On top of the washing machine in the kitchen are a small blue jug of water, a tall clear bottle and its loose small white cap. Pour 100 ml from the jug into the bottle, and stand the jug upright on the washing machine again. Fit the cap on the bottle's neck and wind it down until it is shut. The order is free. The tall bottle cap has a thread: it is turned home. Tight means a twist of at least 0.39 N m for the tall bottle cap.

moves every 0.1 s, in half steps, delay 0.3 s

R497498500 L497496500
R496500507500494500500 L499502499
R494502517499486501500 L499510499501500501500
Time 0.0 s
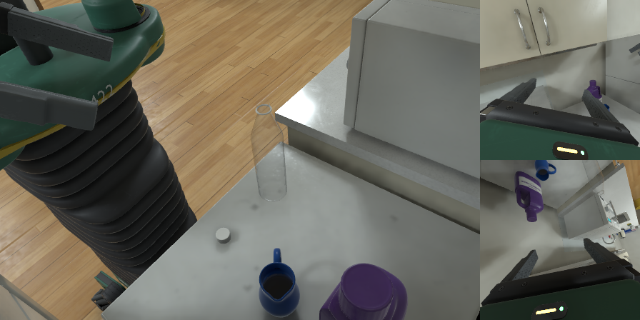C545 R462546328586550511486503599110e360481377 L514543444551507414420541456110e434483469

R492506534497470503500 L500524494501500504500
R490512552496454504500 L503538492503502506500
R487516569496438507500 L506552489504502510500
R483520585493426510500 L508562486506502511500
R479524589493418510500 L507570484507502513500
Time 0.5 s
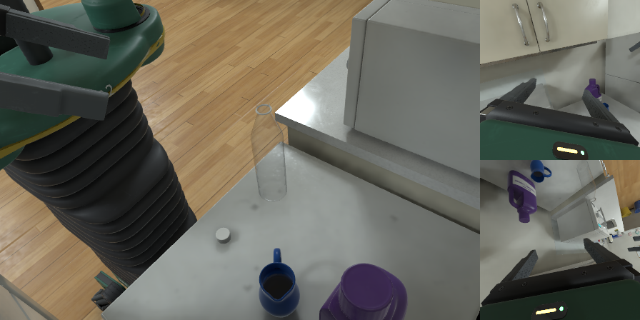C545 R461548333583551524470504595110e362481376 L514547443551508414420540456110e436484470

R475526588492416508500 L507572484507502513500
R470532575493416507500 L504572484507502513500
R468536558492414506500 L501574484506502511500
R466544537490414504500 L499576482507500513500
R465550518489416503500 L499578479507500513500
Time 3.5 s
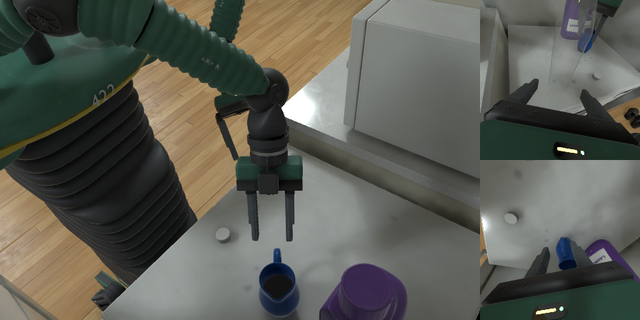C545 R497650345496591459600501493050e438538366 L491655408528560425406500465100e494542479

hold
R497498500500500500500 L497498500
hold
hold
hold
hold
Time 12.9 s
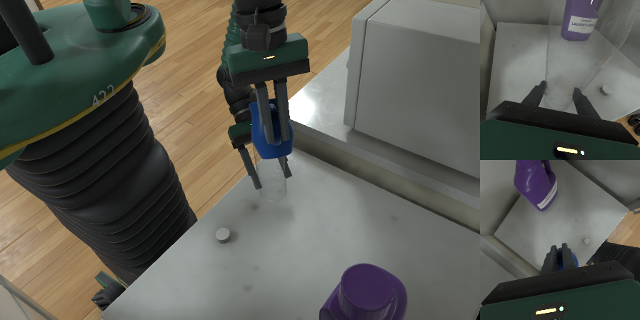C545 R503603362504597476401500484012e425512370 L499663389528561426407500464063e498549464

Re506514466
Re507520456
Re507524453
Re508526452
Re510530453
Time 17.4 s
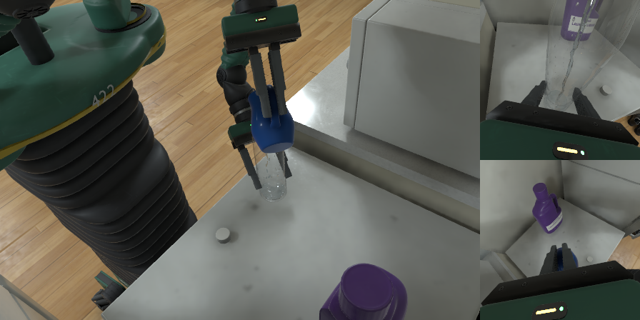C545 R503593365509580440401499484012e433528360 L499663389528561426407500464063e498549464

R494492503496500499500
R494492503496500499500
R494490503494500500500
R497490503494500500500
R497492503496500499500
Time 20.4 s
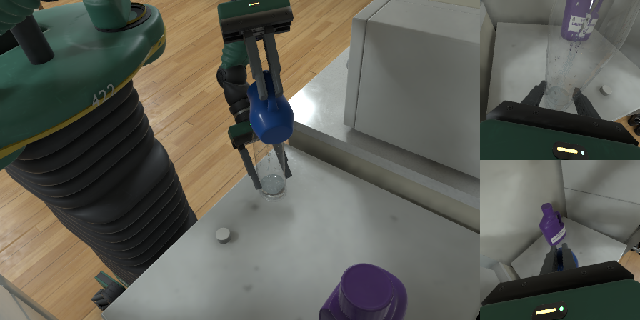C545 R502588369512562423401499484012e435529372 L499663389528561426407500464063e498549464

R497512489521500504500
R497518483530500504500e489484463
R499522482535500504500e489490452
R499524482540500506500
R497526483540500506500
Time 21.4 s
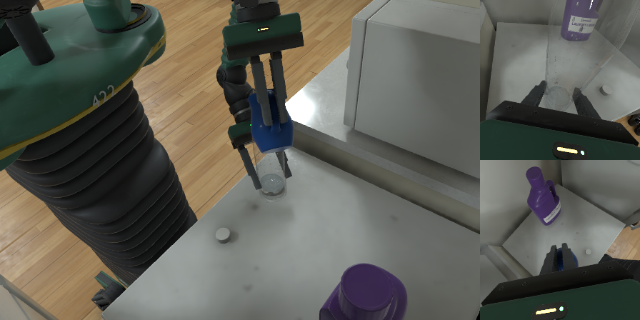C545 R503598364506589455401498484012e431527355 L499663389528561426407500464063e498549464

R501536462542500506500
R501546456541500504500e499564451
R499560456538502504500
R493576462537502506500
R483592480533504504500
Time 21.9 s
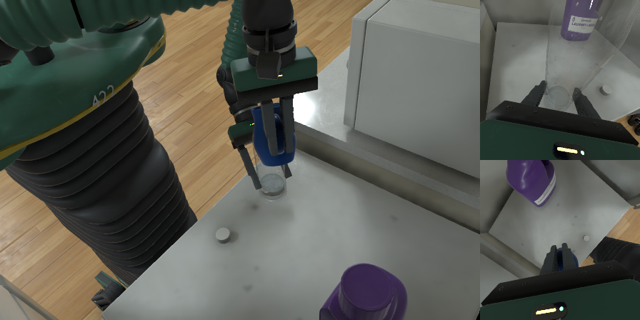C545 R504606356501600492401499484012e428534340 L499663389528561426407500464063e498549464

R470602499528506503500
R462610513525508503500e480578463
R459612516525508503500e477588469
R463608514523506503500
R472598511518506501500
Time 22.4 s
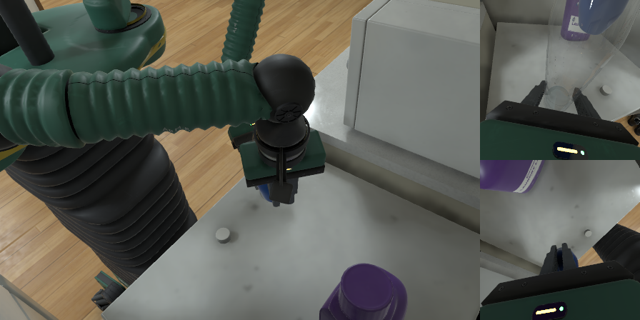C545 R501629349497597523401500487012e425553330 L499663389528561426407500464063e498549464

R482582507510504501500
R489564503
R494544503501500499500
R496528501501500499500
R496512499
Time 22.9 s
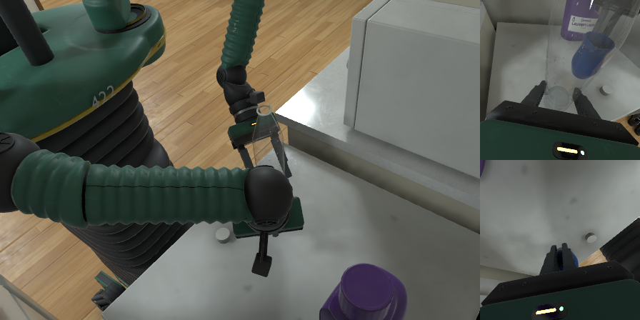C545 R494657352497592540400500493012e421572326 L499663389528561426407500464063e498549464

R494504500
R497498500
R497498500500500500532
R497498500
hold
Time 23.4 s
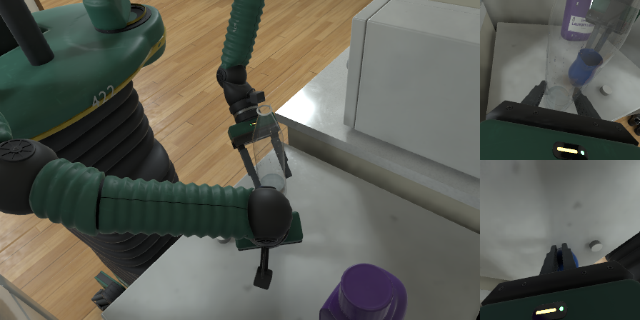C545 R494666353497592540400500492012e422576328 L499663389528561426407500464063e498549464

hold
hold
hold
hold
hold
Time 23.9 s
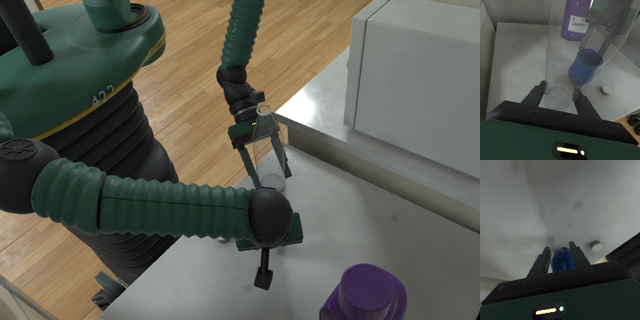C545 R494666353497591540400500492044e422576329 L499663389528561426407500464063e498549464

R497488497
R497478492
R497460483
R496446479501498499500e496482487
R490434482499486499500e494474489
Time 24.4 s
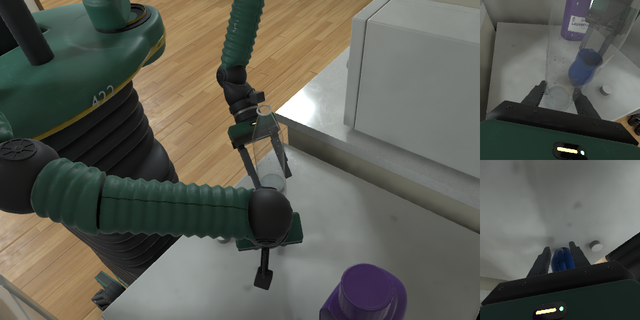C545 R494665353497592540400500492044e422576328 L499663389528561426407500464063e498549464

R480430489494472497500
R466430503489450494500
R452436517484432493511
R448450524482422490500e494450492
R448466527482418487500e490460490
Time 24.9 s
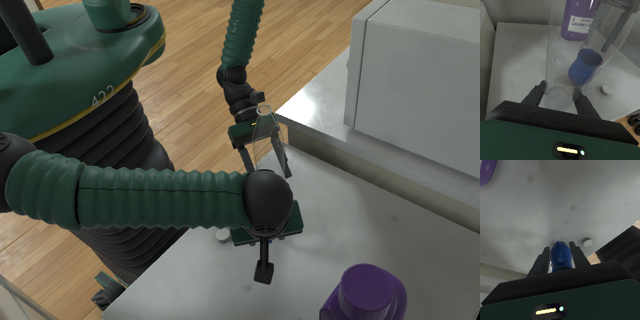C545 R493652348494592538402501482044e420569324 L499663389528561426407500464063e498549464

R448490527486418486500e489476489
R449516526487418484500e489488489
R453546527489420483500e490506490
R455566528493422482500e487518487
R459568527494430483500e489522489
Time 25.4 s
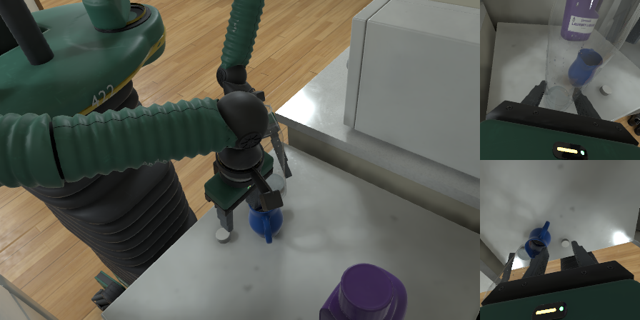C545 R481641354486598515435503424055e417556320 L499663389528561426407500464063e498549464

R466558523496442484500e493518490
R497498497500498500500
hold
hold
hold
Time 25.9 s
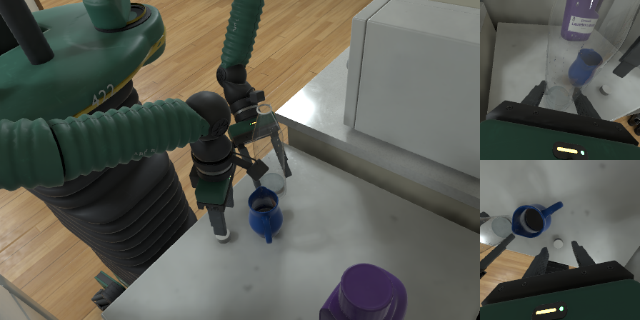C545 R473652360493600503481502402055e414558318 L499662389528561426407500464063e498549464

hold
hold
Re511470511
R496498501e517434523
Re523424534
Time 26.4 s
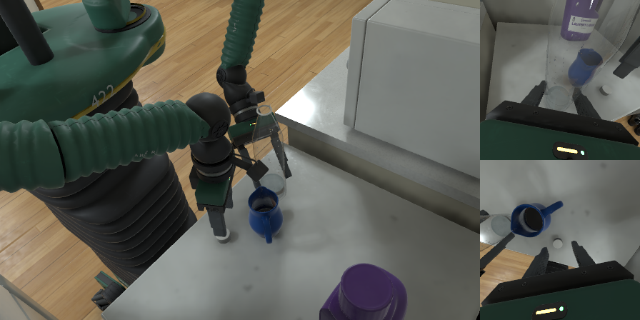C545 R472652359493600503482502402055e415558318 L499663389528561426407500464063e498549464

Re521432538
Re520434542
Re521442547
R499496499e517454542
Re510474527
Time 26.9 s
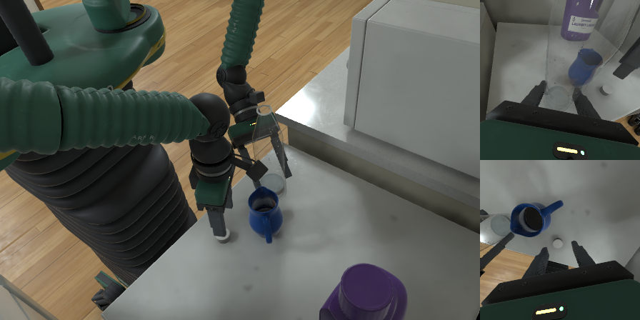C545 R472653360493600503482502402055e419544324 L499663389528561426407500464063e498549464

hold
hold
R493504501500494497500
R490514504499488496500
R484530510499476493500
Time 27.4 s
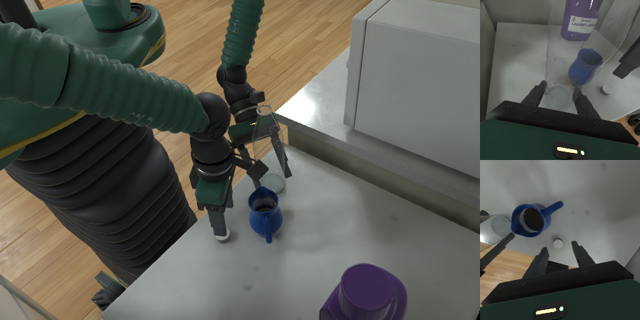C545 R472653360493600503482502402055e423534333 L499663389528561426407500464063e498549464

R483544514497468492500
R482554513497470492500
R486558511499476493500e517538506
R492556506499486496500
R494548500
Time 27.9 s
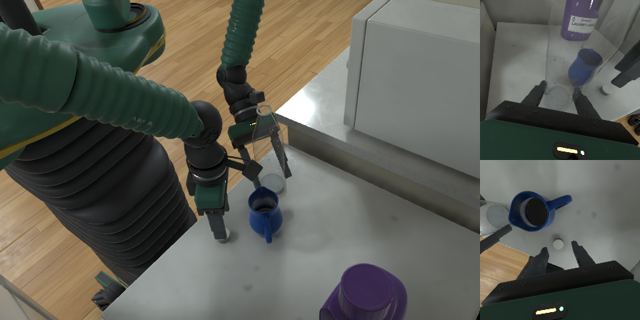C545 R470659361497600501498501400055e424535334 L499663389528561426407500464063e498549464

R497532500
R497518500
R497506500
hold
hold
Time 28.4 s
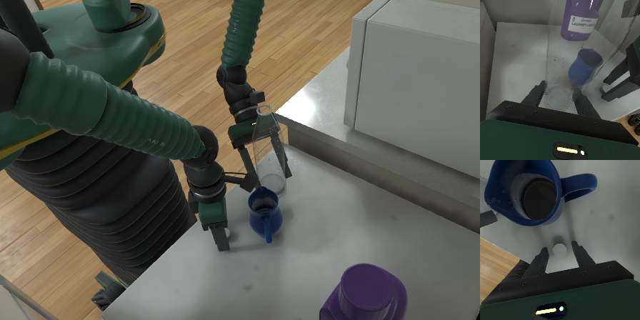C545 R469673363499600500509500400055e428544336 L499663389528561426407500464063e498549464

R497496500501500499460
R497496500501500499460
R499498499500500500460
R499498499500500500466
R497498500
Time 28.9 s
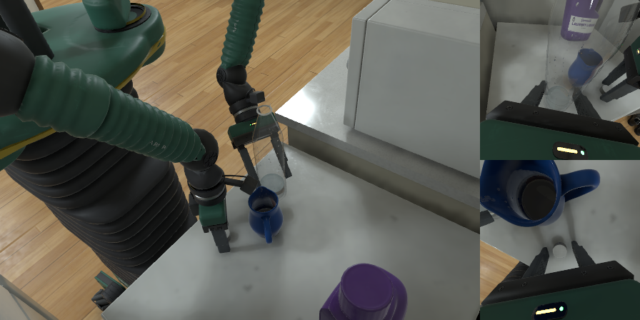C545 R469674363500600500509500400049e428544336 L499663389528561426407500464063e498549464

hold
hold
hold
R497486500500492500500
R497470500500480500500
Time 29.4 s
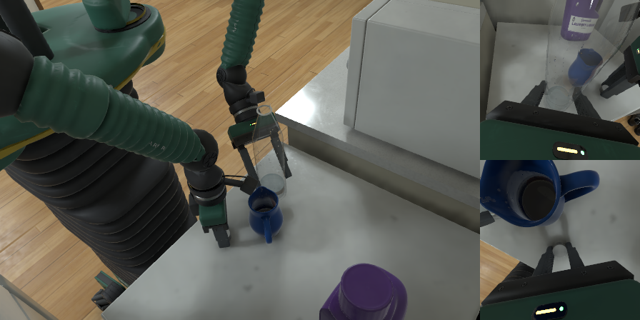C545 R469674363500600500509500400030e428544335 L499663389528561426407500464063e498549464

R499448501500466500500
R499430504500452500500
R501412516499436501500e476456487
R503402528499424501500e477458492
R506400542499418501500e482460499
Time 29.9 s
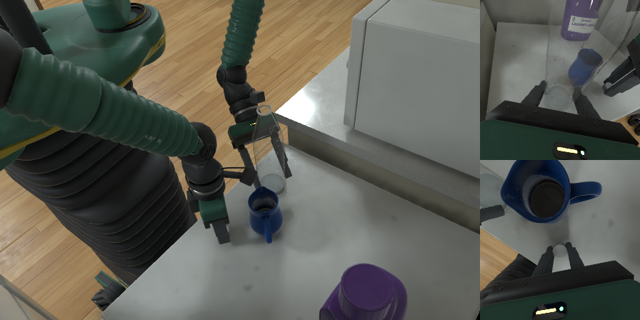C545 R469668363500600500523500403030e426540334 L499663389528561426407500464063e498549464

R507402552500416500500
R507406555501418501500
R509406557500418503500
R509404557499416501500e499482513
R509404557500416500500
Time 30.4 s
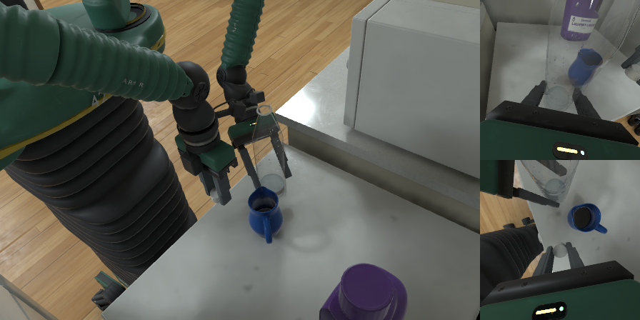C545 R470647370501600499574499433030e421528334 L499663389528561426407500464063e498549464

R509406557501418501500
R510410555501418501500
R520420548500416500500e516504521
R530434538500416500500e524516521
R545452525500418500500e530528524
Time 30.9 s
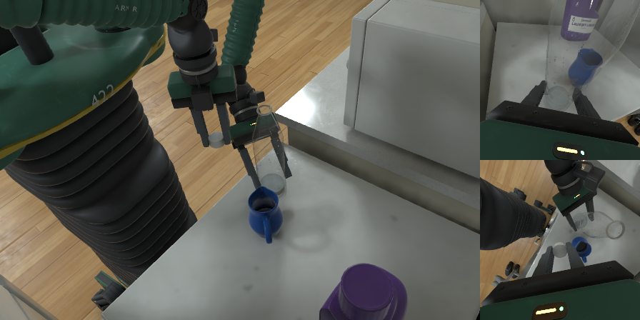C545 R473622384500600499600500502030e420522338 L499663389528561426407500464063e498549464

R554468514500420500500
R554482508500430500500
R548490503500442500500
R533494501501460499500
R517494500500474497500
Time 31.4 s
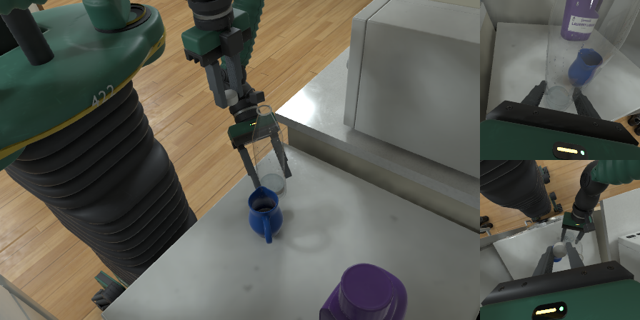C545 R484605394500600500566500575030e425525343 L499663389528561426407500464063e498549464

R507496499500486497500
R501496499
hold
R497496500500500500500
hold
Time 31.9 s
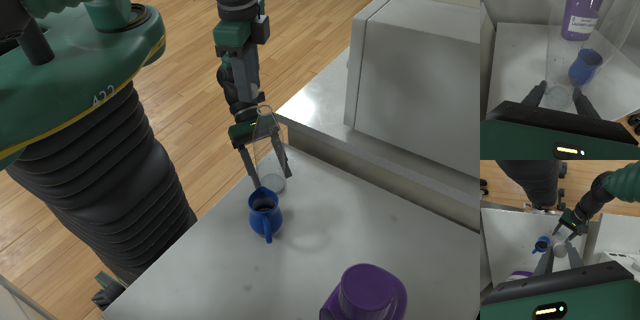C545 R492603395500600500537500593030e429529348 L499663389528561426407500464063e498549464

hold
hold
R501500496
R510502493
R518506490
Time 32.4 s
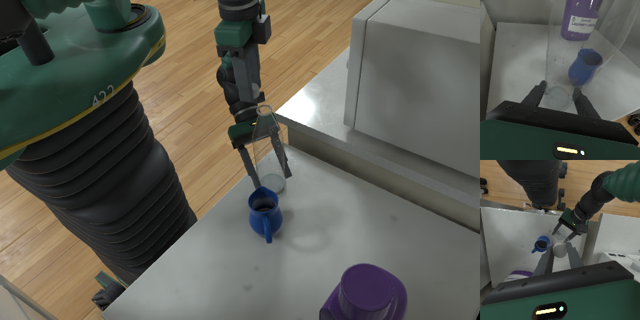C545 R492603395500600500536500593030e429530348 L499663389528561426407500464063e498549464

R521508487
R516512490
R507514493
R500514497
R499512499
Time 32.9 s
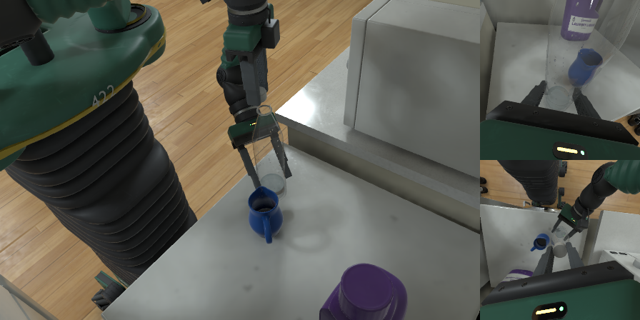C545 R496605393499600500536500593030e431532350 L499663389528561426407500464063e498549464

R496514499e506516497
R497506500500502500500
R497502500499516499500
R497500500499532499500
R496500499500552500500
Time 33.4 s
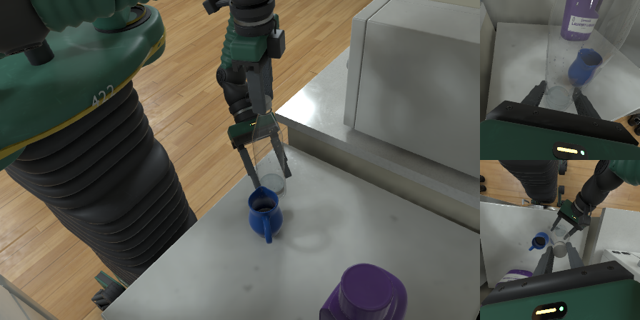C545 R498609392500600500536500593030e432534349 L499663389528561426407500464063e498549464

R496500499501570499500
R496500499499588499500e500494506
R497500500499598499500
R497500500499604499500
R497500500499606499500
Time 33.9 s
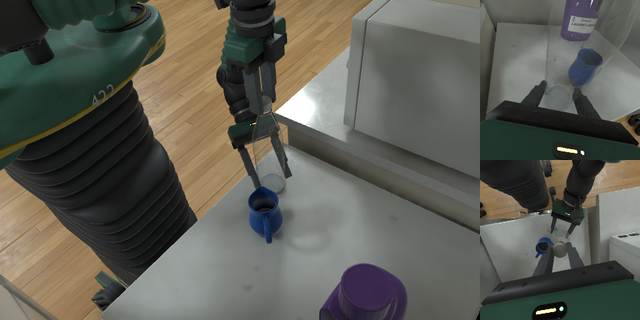C545 R498609392500600500567500575030e432533350 L499663389528561426407500464063e498549464

R497500500499606499500e499490510
R496500499499606499500
R497500497499606499500
R497500497499606499500
R497498500499604499500e499490513
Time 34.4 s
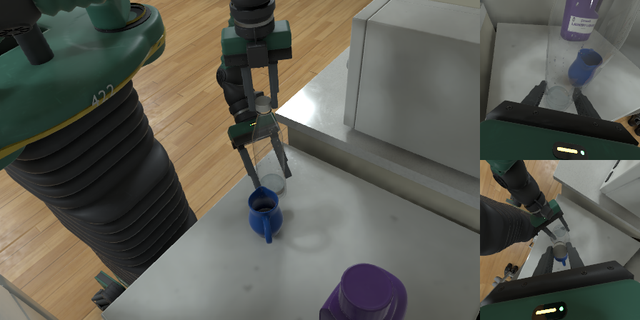C545 R498610392500600500600500491030e431530352 L499663389528560426407500464063e498549464

R497500500499604499500
R496498499499604499500
R496498499500606500500
R496498499500606500500e499488516
R497498500499604499500
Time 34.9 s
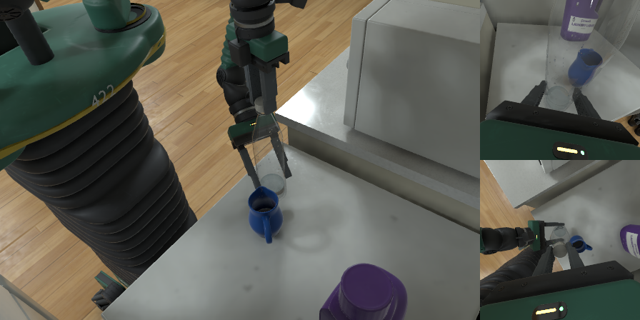C545 R498610392500600500550500413030e430526355 L499663389528560426407500464063e498549464

R496498499499604499500
R496498499500604500500e500492517
R496498499500604500500
R496498499500604500500
R496498501499606499500e500492520
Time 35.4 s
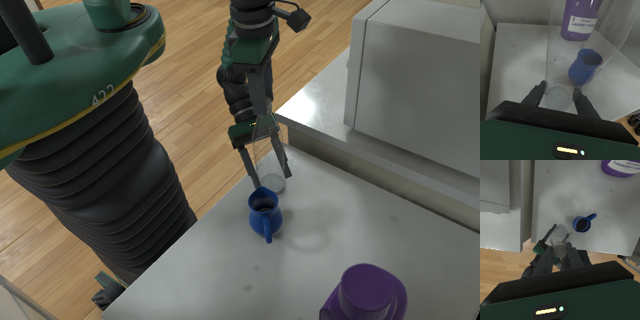C545 R498610392500600500457500410030e429521359 L499663389528561426407500464063e498549464

R496498501499604499500
R497498500500592500500
R496498499500580500500
R496498499500570500500
R496498499500562500500
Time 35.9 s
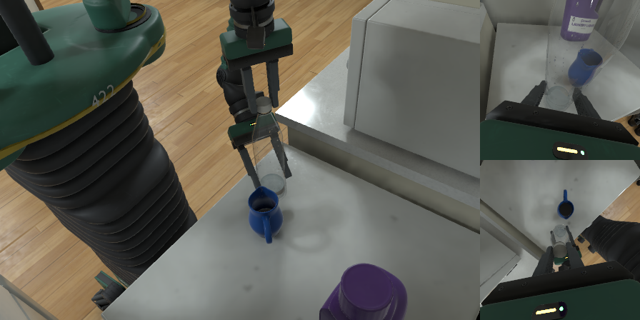C545 R498610392500600499401500483030e428518364 L499663389529560426407500464063e498549464

R497498500500556500500
R497498500499550499500
R497498500500544497500e503500506
R496498499501538499500
R497498497500524500500
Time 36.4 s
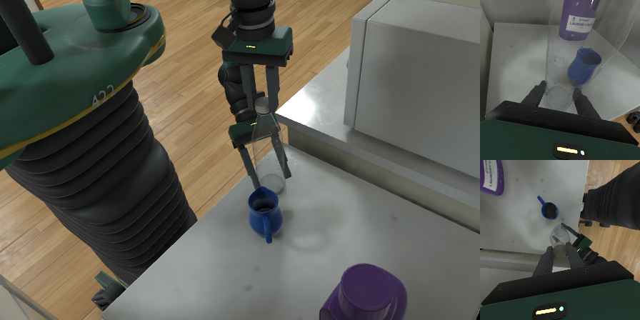C545 R498610392500600500409500541031e428516367 L499663389526561425406499466063e498549464

R497498497500512500500
hold
hold
hold
R497498500500504500535 L499496501500496500536
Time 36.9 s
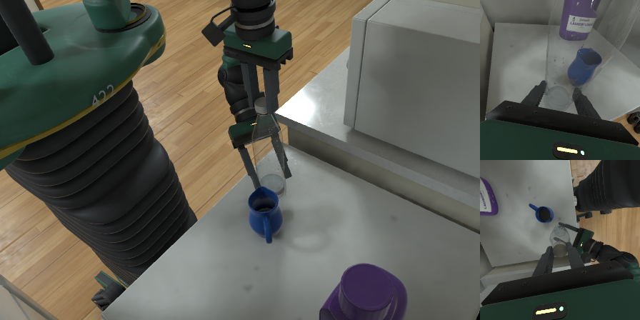C545 R498610392500600500421500562031e427516368 L499663389527561425406500466063e498549464

hold
L497496500
hold
hold
hold
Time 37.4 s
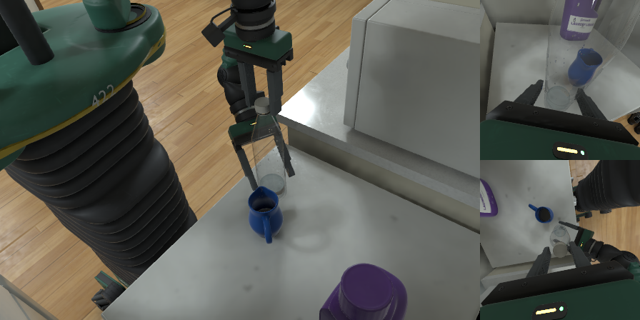C545 R498610392499600500422500563053e428516368 L499663389528561426406500465086e498549464

R496494499 L494496503
R496490499 L493494510
R496482499 L489492523
R496472501 L482490535
R496462501 L477484551
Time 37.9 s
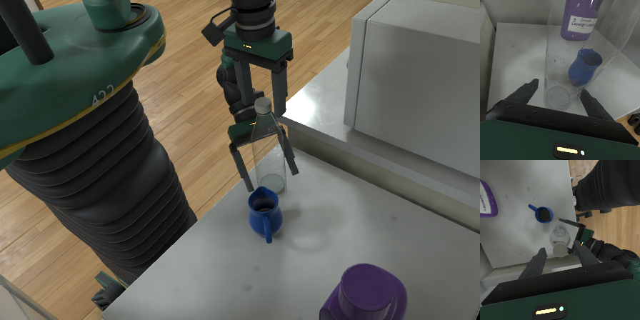C545 R498610392500600500423500563065e427516368 L499662389528561426407500464099e498549464

R496456501 L469478565
R497456500 L468474569
R496460499 L470474564
R496470499 L477478548
R496478499 L483484531
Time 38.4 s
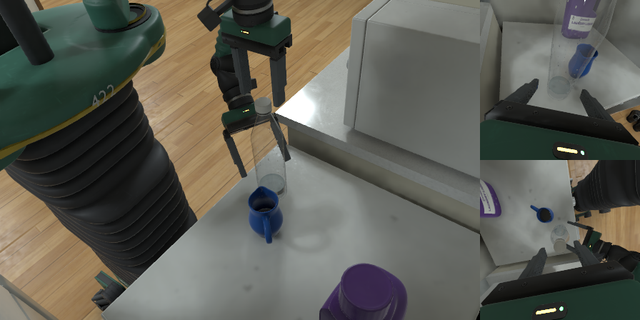C545 R498603392500600500423500563065e426513369 L495660400528561426407500464099e496546472

R497486497 L490490516
L494494506
hold
hold
hold
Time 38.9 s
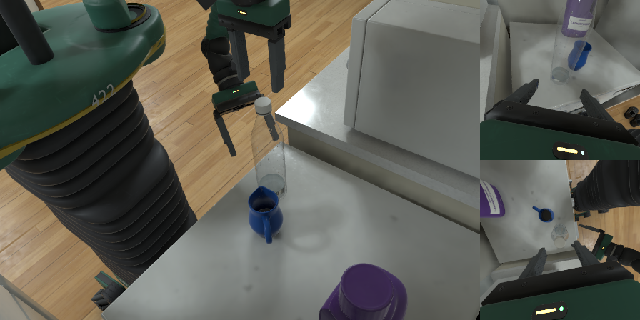C545 R498596392500600500423500563065e424511369 L490655412528561426407500464099e493541480

hold
hold
hold
hold
hold
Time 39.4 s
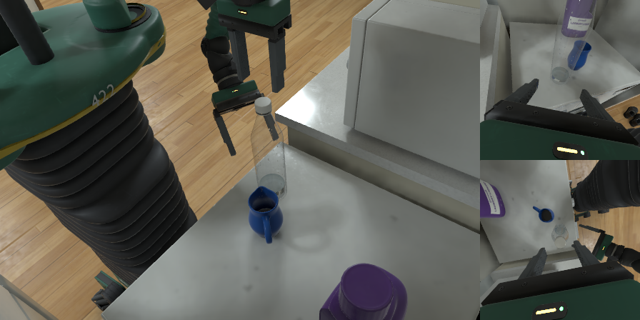C545 R498596392500600500423500563065e424511369 L490655412528561426407500464099e493541480

hold
hold
hold
hold
hold
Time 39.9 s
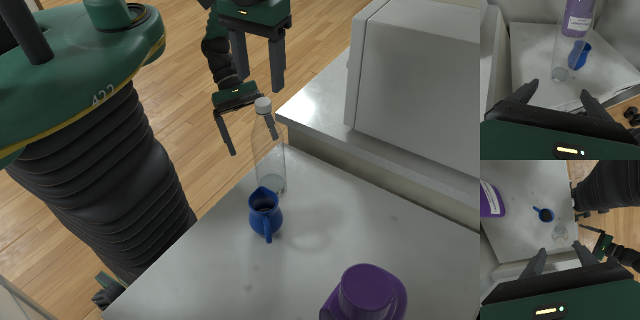C545 R498596392500600500423500563065e424511369 L490655412528561426407500464099e493541480

hold
hold
hold
hold
hold
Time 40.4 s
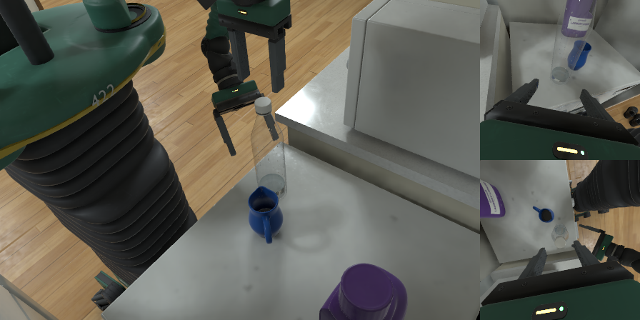C545 R498596392500600500423500563065e424511369 L490655412528561426407500464099e493541480

done
